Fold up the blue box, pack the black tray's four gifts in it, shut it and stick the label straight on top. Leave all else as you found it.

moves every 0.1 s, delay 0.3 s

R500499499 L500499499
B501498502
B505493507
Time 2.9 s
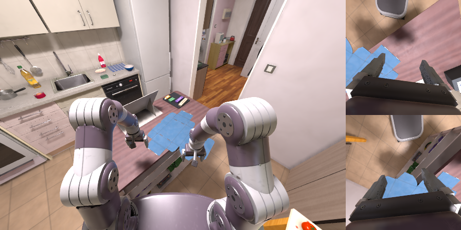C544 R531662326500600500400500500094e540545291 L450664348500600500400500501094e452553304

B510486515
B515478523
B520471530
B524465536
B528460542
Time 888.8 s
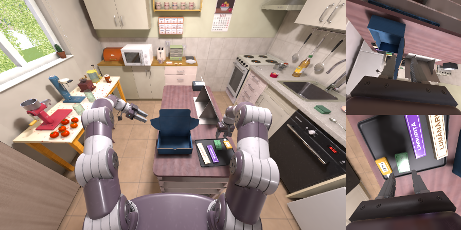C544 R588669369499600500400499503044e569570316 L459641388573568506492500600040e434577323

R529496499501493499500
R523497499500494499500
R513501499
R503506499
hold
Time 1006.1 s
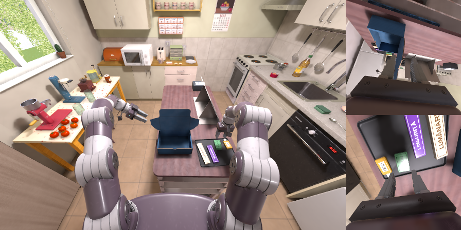C544 R588669369500600500400500503044e569570316 L459641388573568506492500600040e434577323

R529496499501493499500
R522497499501495499500
R512501499
R503505499500499499500
R500504499
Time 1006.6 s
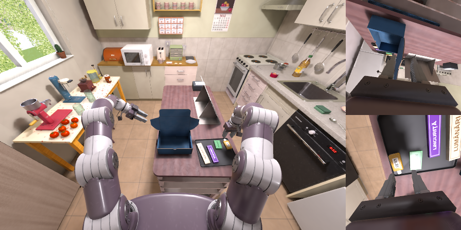C544 R601667369500600501400500492044e576572315 L459641388573568506492500600040e434577323

hold
hold
hold
R492498499500502501500
R483497499500504501500
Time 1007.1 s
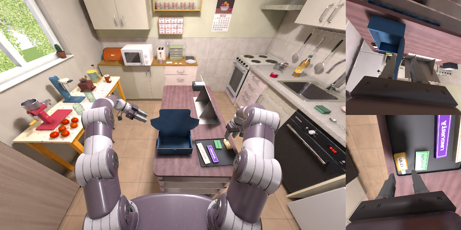C544 R604669369501600501401501489044e577573315 L459641388573568506492500600040e434577323

R474496499499506500500
R469495498499507500500
R471495498499507501500
R477497498499506501500
R487502498
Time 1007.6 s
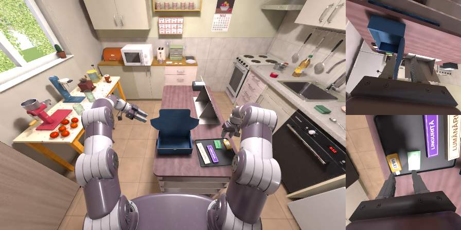C544 R596668369501600500400501496044e574571315 L459641388573568506492500600040e434577323

R496506499
hold
R501501499
hold
hold
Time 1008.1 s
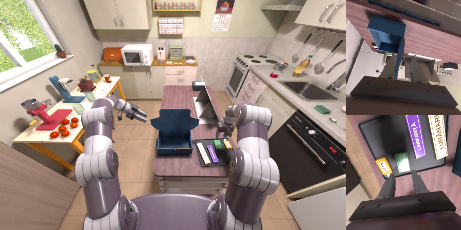C544 R588669369500600499400500503044e569570316 L459641388573568506492500600040e434577323

R508498499500498500500
R517497499500496500500
R526496499501494500500
R530495499501492500500
R528495499500493500500
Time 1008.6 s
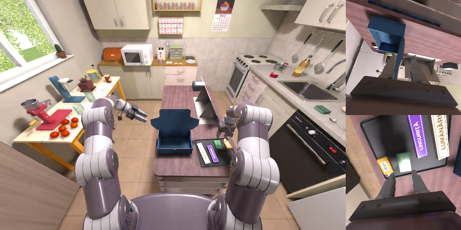C544 R591669369500600499400500501044e570570316 L459641388573568506492500600040e435577323

R523497499500495500500
R513502499500497499500
R504505499
R499504499
hold
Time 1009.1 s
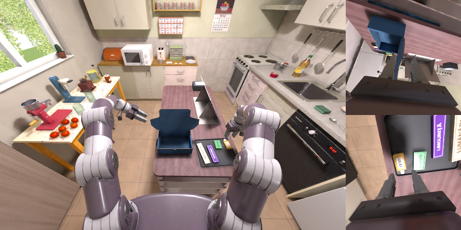C544 R604667369499600500401499489044e577573315 L459641388573568506492500600040e434577323

hold
hold
R492498499500502500500
R483497499500504500500
R473495499500506500500
